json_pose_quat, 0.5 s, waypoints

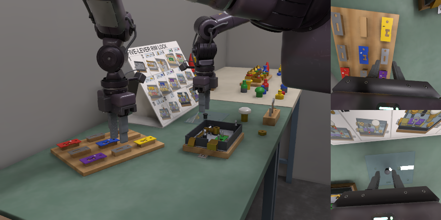R 539 -95 897, 0 0 -100, 38 -92 0, 34. L 461 315 915, -1 0 -100, -100 -4 1, 34. Base. Camera -214 708 1208, 74 -61 -28, -64 -77 -2
{"right": {"position": [0.539, -0.095, 0.897], "rotation": [0.001, 0.981, 0.196, 0.000], "gripper": 0.034}, "left": {"position": [0.461, 0.315, 0.915], "rotation": [0.003, 0.722, -0.692, -0.002], "gripper": 0.034}, "base": [0.000, 0.000, 0.000]}

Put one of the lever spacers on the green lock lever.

{"left": {"position": [0.466, 0.322, 0.901], "rotation": [0.004, 0.718, -0.696, -0.001]}}
